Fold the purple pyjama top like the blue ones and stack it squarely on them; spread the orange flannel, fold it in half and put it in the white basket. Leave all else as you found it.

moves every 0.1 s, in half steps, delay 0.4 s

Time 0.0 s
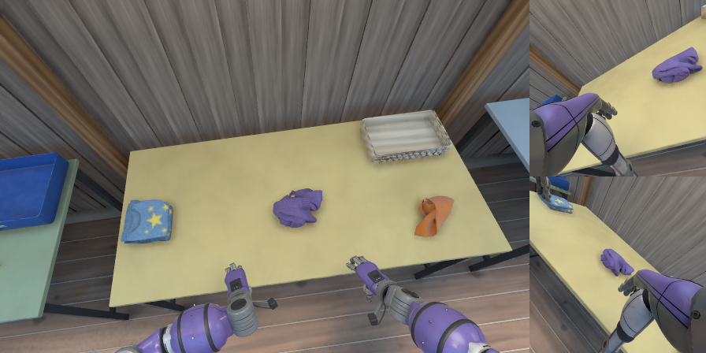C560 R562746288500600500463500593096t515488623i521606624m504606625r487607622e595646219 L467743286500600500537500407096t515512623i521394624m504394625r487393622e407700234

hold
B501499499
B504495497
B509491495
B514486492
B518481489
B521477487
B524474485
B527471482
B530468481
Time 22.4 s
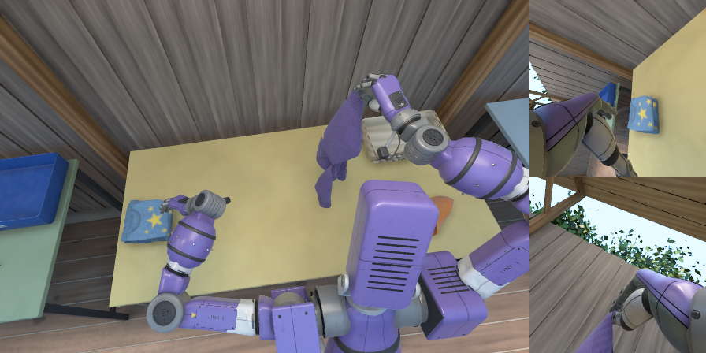C560 R554634389465553577478415549000t514538624i522550625m502548626r488547622e639641300 L414722337460586469572509431096t515512623i521394624m504394625r487393622e425698265

L527520513517490478500
L534524515520488472500
L539526515523484469500
L546524514526482464500
L551522515526478458500
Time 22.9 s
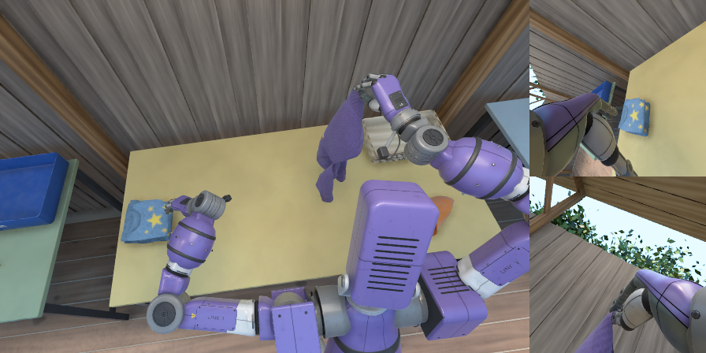C560 R554634389465553577478415549000t514538624i522550625m502548626r488547622e639641300 L418725339471593476576507435096t515512623i521394624m504394625r487393622e425698265

L556520515525472454500
L562518515525466448500
L563514514524462444500
L563508511521458441500
L563502511517452437500
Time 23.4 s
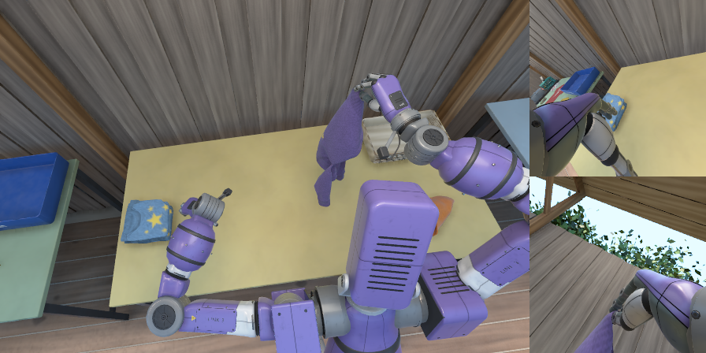C560 R554634389465553577478415548000t514538624i522550625m502548626r488547622e639641300 L432732344507600496586492449096t515512623i521394624m504394625r487393622e425699263

L561498511513444435500
L555494511507438432500
L548490509500436431500
L545488509496432426500
L538486508490430426500e502500484
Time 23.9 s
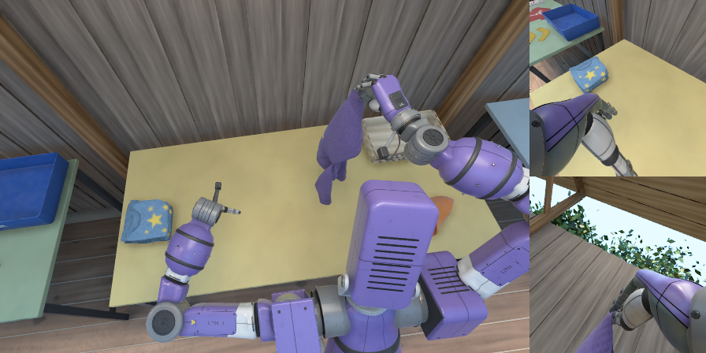C560 R554634389465553577478415549000t514538624i522550625m502548626r488547622e639641300 L451734348553580527585451481096t515512623i521394624m504394625r487393622e425700260

Re501500501 L534482506484430426500e502492482
L531480506477428425500e503490483
Re501502501 L531478503469424419500e502490484
L525472503466426419500e503492483
L520476500463434424500e505492485
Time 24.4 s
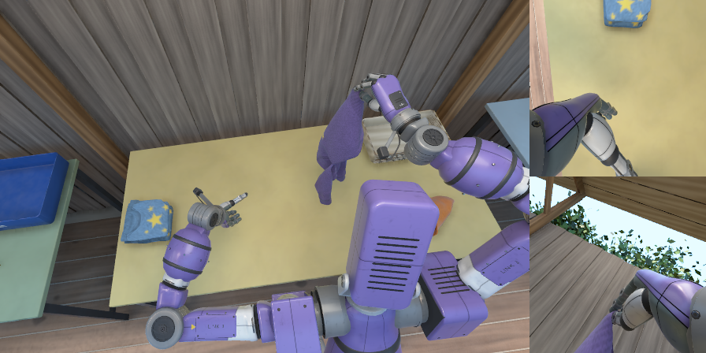C560 R554634389465553577478415548000t514538624i522550625m502548626r488547622e639641300 L464729352564541565534409524096t515512623i521394624m504394625r487393622e425701257

L518476502459436423500e503490486
L517476500455438421500e504486490
L514474500453442423500
L514474500452446424500
L513472502452452427500
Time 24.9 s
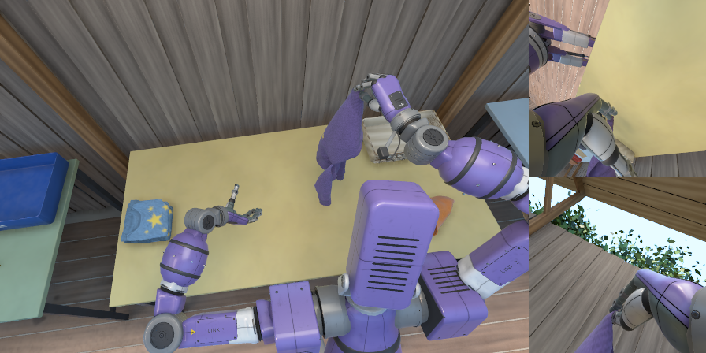C560 R554634389465553577478415549000t514538624i522550625m502548626r488547622e639641300 L470722354535529589446429544096t515512623i521394624m504394625r487393622e426699252

L511474503455456430500
L511474503455458433500e503484492
L510474502457464436500e503484492
L508474503460468438500e503486494
L506474506462472443500
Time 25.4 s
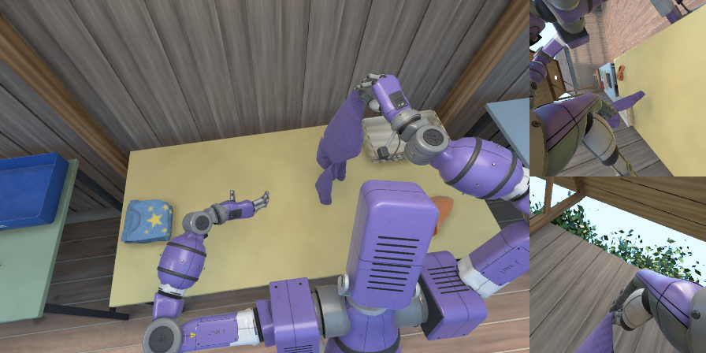C560 R554634389465553577478415549000t514538624i522550625m502548626r488547622e639641300 L473716354517553583402502518096t515512623i521394624m504394625r487393622e426696250

L504476507464474448500
L501478507468478453500
L503480506474482458500
L500482506478484466500
L500484506482486470500
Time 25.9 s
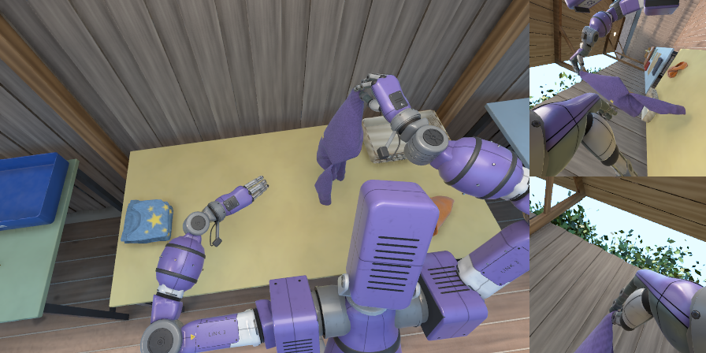C560 R554634389465553577478415549000t514538624i522550625m502548626r488547622e639641300 L476709355530571564423557473096t515512623i521394624m504394625r487393622e427692248

L500490506486490477500
L500494503489494483500
L499494501493496490500
L500496500
hold
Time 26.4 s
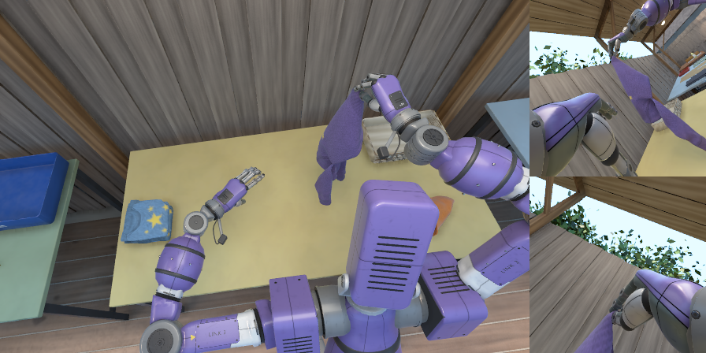C560 R554634389465553577478415549000t514538624i522550625m502548626r488547622e639641300 L476705356544571555447570451096t515512623i521394624m504394625r487393622e427691248

hold
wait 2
Re495494491
Re489486483
Re486482477
R521500493504496501500 L499502499
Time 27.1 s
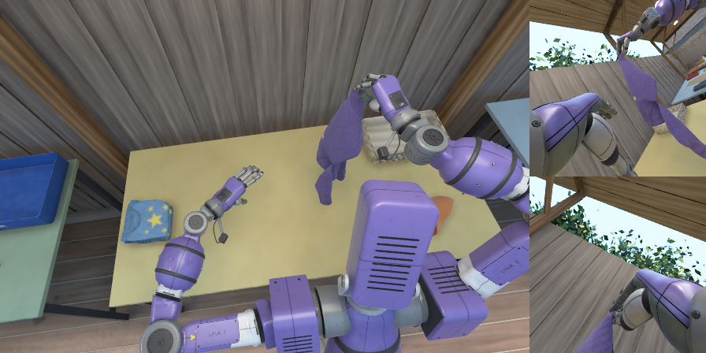C560 R554634389465553577478415549000t514538624i522550625m502548626r488547622e639641300 L476704356547571553453570447096t515512623i521394624m504394625r487393622e427690248

R555504483508492506500 L496504499
R581504478511490509500 L497502497
R588504473513488507500 L496502496
R584506475513488507500 L494504494
R580506476511490509500 L493504496
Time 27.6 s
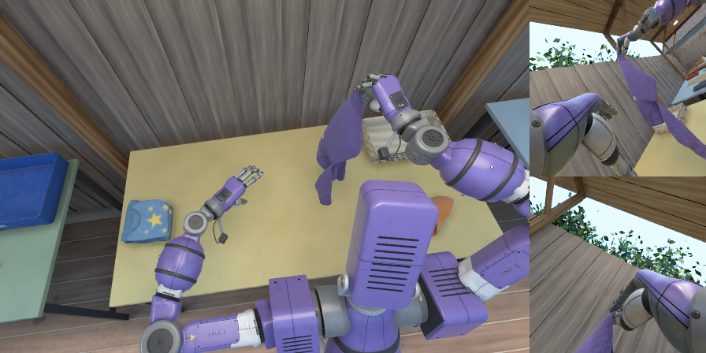C560 R555634389464552577478415547000t514538624i522550625m502548626r488547622e639640297 L476704356547571553453570447096t515512623i521394624m504394625r487393622e427691247

R583506476511490509500 L493504496
R583504476513488507500 L493504496
R583504476511488506500 L494502497
R583506476510488507500 L494502497501500499500
R580504476511490509500 L494504494
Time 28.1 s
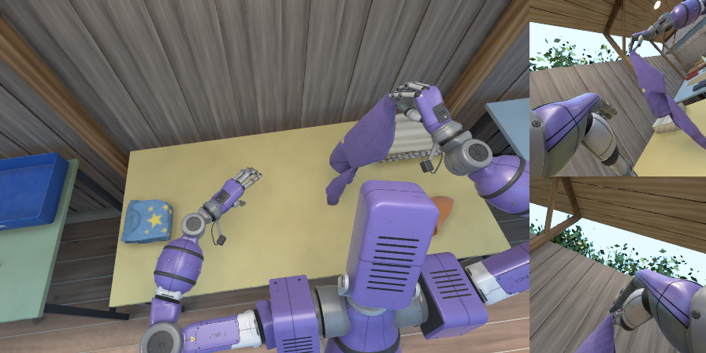C560 R577635382453540579481408535000t514538624i522550625m502548626r488547622e662660292 L475705355547571553453571447096t515512623i521394624m504394625r487393622e428690246

R573504477511490509500 L494504494
R571504479511490506500 L494504497
R578504477511490506500e508516445 L494504497
R567514483510486507500e508522462 L492504494
R524538496504478504500e504518496 L486506491
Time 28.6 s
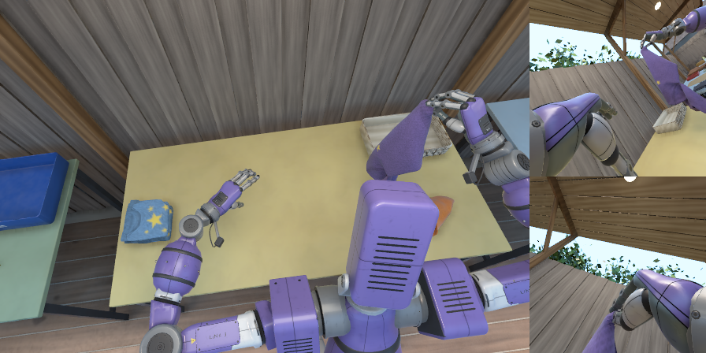C560 R599636375442528577484404523000t514538624i522549625m502548626r488547622e673679282 L473706354547570553453571448096t515512623i521394624m504394625r487393622e428690245

R487556510499472501500e504520521 L480512488
R471564514497470500500e504526535 L476514487
R472558511499472499500 L479512487
R476548509500474500500 L483508488
R479542507500476500500e499560551 L485508490
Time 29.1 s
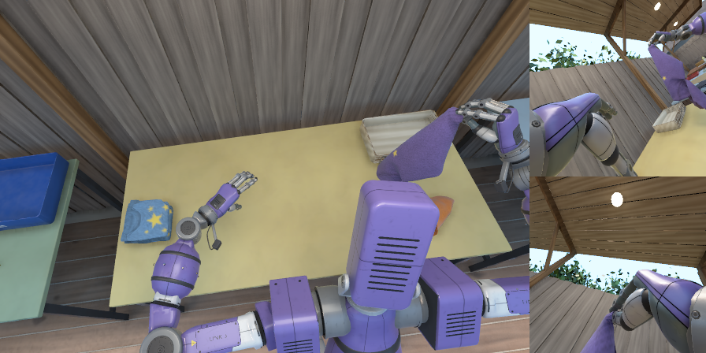C560 R614640370431516570488401511000t514538624i522549625m502548626r488547622e676685273 L471707352547570553453571448096t515512623i521394624m504394625r487393622e428690243

R483538508499480496500e495592561 L485508490
R483528511496484490500e489580558 L486508491
R479520512493486484500 L485508493
R473516512493486479500 L483510491499502501500
R471518514492486477500 L482510490
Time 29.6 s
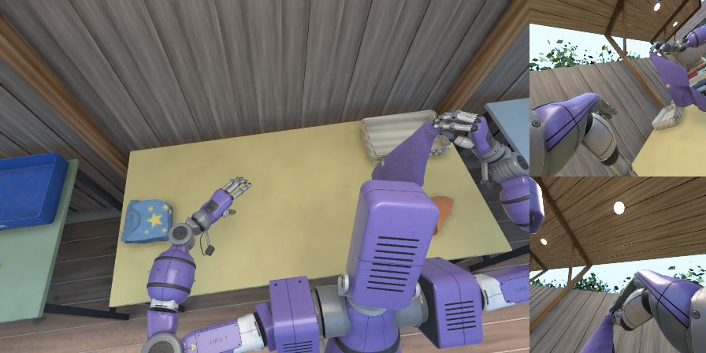C560 R606655372415517550485401509000t514538624i522549625m502548626r488547622e676696285 L466710349547570553453571448096t515512623i521394624m504394625r487393622e429689240

R471520514492484477500 L480510491
R473520512492484477500 L483508491499502501500
R473520512492486477500 L483510491
R473518515492486477500 L483510491499502499500
R471518514492486477500 L483510491499502499500
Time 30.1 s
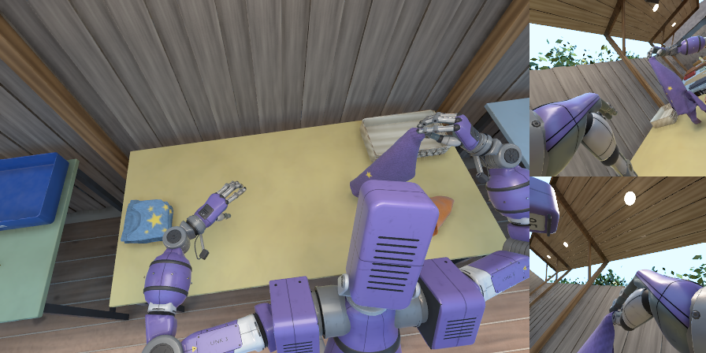C560 R599661375413533536469406511000t514538624i522549625m502548626r488547622e672708300 L461713346547571552452571448096t515512623i521394624m504394625r487393622e430689238

R469522511492486480500 L480510491499502501500
R459536503495490486500 L479512490499502501500
R448552498497494489500 L478516488499502501500
R441558493499496490500 L476516487499504501500
R441558493500496492500 L476516487499504501500
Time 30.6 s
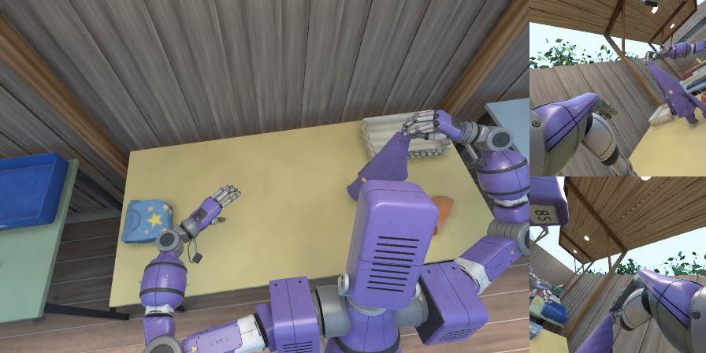C560 R592668378418553521448415512000t514538624i522549625m502548626r488547622e666706313 L457715344548571551452570448096t515512623i521394624m504394625r487393622e430689238

R442556492500496492500 L476518487499502501500
R442556492500496492500 L476516487499502501500
R441556493499496493500 L476516487497502503500
R442558495497496491500 L476518487497504503500
R441558493499496490500 L475518488
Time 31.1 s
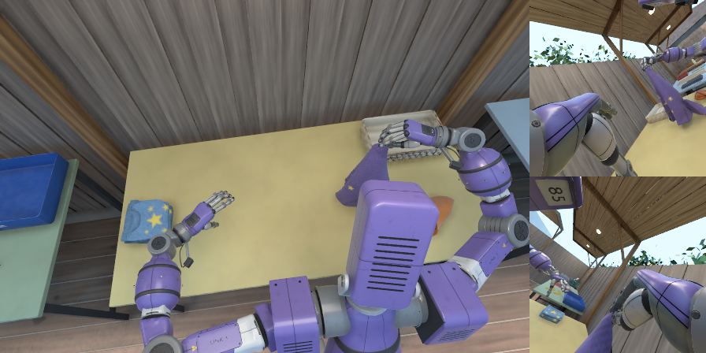C560 R578681377423562514438422511000t514539624i522549625m502548626r488547622e662709318 L450719341549572549449569448096t515512623i521394624m504394625r487393622e430689238

R441556493500496492500 L476516490499502501500
R441558493500496492500 L476516487499502501500
R444556493500496492500 L476516487499502501500
R441558493497496491500 L476516487499502501500
R441558493497496491500 L476516487499504501500
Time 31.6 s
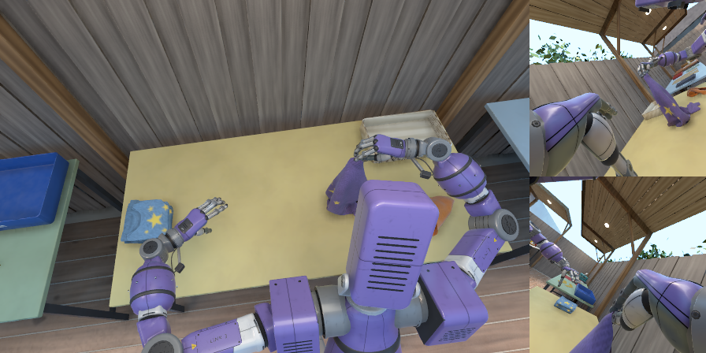C560 R563697376428569510432427509000t514539624i522549625m502548626r488547622e659712322 L444724337548574547447567449096t515512623i521394624m504394625r487393622e430689238

R441558493500496492500 L475518488
R441556493500496492500 L475518488497502503500
R441556493499496490500 L476516487497502503500
R441558493499498490500 L478516488499502501500
R441556493500498492500 L485514490499504501500
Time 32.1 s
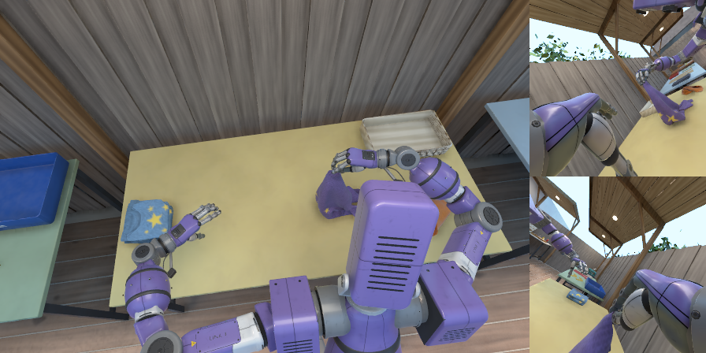C560 R547713374433574506426433507000t514539624i522549625m502548626r488547622e651716328 L437728334549575545445566449096t515512623i521394624m504394625r487393622e429690240

R444552493500498492500 L490512493
R444552493499500493500 L492512494497502503500
R444552493500500494500 L492512494497504503500
R444552493502500493500 L492510494
R442552492500500492500 L492510494499502501500
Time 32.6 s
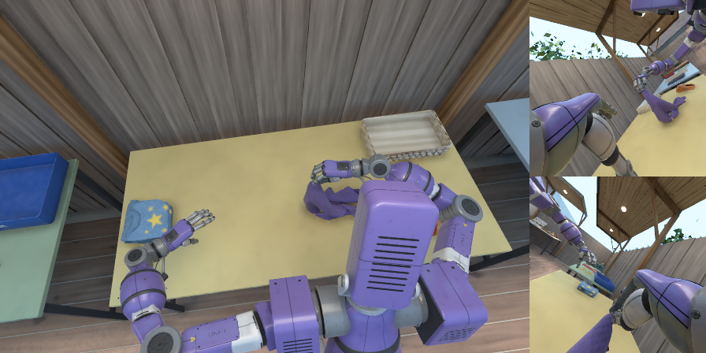C560 R531729372440580504421439505000t514539624i522549625m502548626r488547622e642719335 L431732330549576542443565450096t515512623i521394624m504394625r487393622e428691242

R444550493500500492500 L493512493497502503500
R444550493502498493500 L493512493499502504500
R444550493500498494500 L492512494499504504500
R442552495499500493500 L492512494
R441554493500500492500 L493510496499504501500
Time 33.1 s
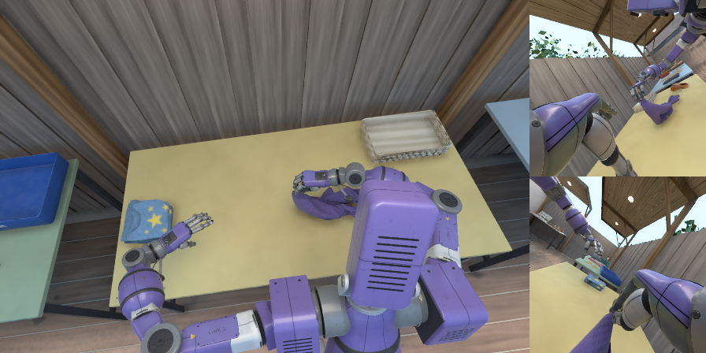C560 R515743370445584503416445504000t514539624i522549625m502548626r488547622e629722341 L429735329548578540440563450096t515512623i521394624m504394625r487393622e428692243

R442552492500500492500 L493510493499502501500
R441554493502500493500 L493512493497502503500
R442552495502498493500 L492512494497502503500
R444552493500498492500 L492510494499504501500
R442550492500500492500 L492510494499504501500
